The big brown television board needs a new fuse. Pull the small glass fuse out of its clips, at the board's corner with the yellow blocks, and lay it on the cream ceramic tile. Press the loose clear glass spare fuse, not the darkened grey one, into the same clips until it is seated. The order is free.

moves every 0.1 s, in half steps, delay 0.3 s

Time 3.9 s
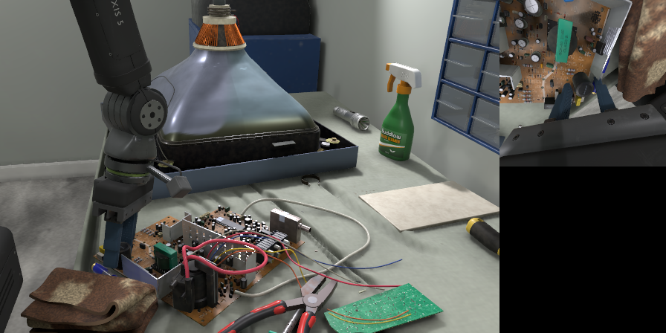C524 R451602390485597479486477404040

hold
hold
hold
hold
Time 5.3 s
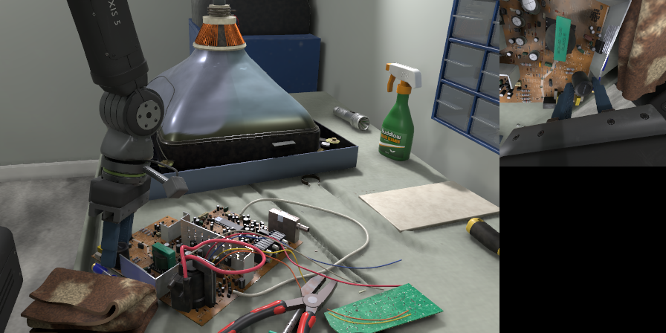C524 R450602390485597480485477404034

R500500500500500500500
hold
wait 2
R500500500500500500500
hold
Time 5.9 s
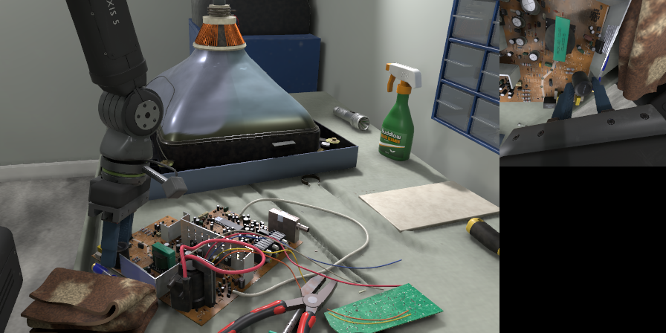C524 R450602390485597481485479404033

R500500500500500500506
hold
R500500500498498501510
R500500500498498501505
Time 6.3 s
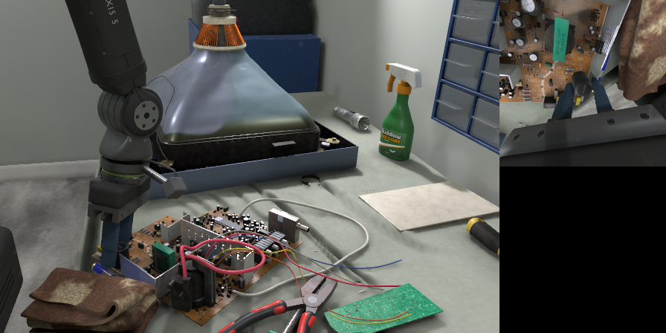C524 R450602390485597482484479403033

hold
hold
hold
hold
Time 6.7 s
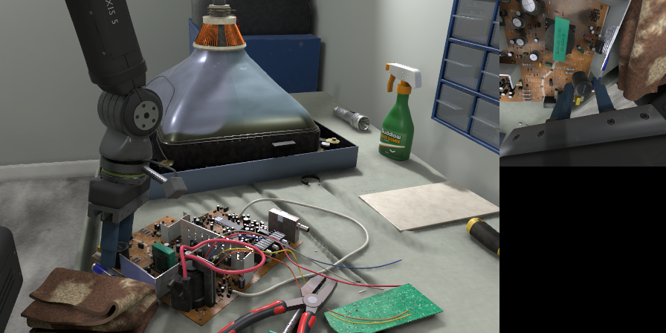C524 R450602390485597482484480403043

R500498500498500501500
R500492500
R500482500496498501500
R500468500
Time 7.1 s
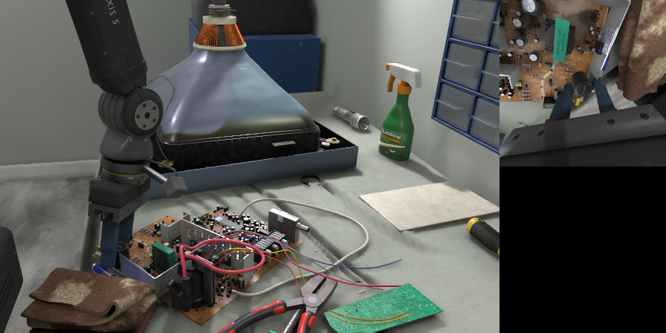C524 R450602390485597481485479403038

R500458500
R498462501
R500474500
R500488500
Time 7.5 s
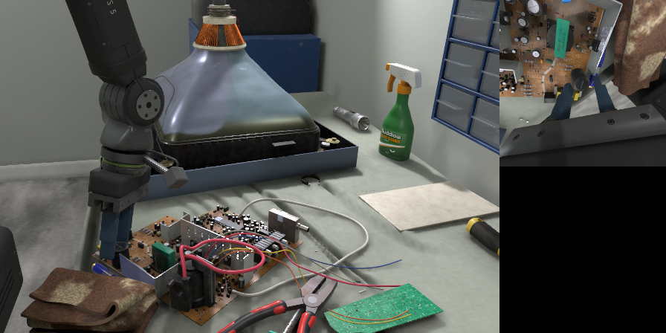C524 R450597390484597479486477404038

hold
hold
R500500500500498500496
R496500501504488500500
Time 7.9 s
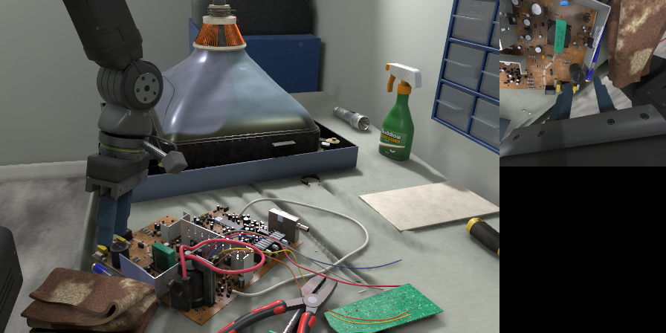C524 R450593390484597479486477404038

R492500501508474503500
R484500502512454504500
R480502504517436506500
R475502501517424506496
R475502501517418506500
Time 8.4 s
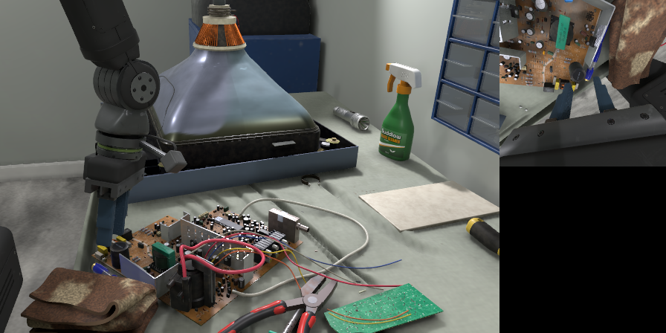C524 R449593390485597481494479402038

R475502503517420504496
R478506504516424502500
R479522502513440501496
R482536498506460500500
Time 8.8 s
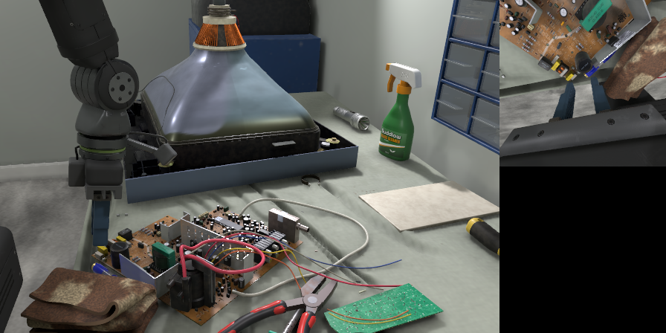C524 R444593391490598486544492410030

R490544497504480500496
R497540497
R506528493502500499496
R512514491502498499500
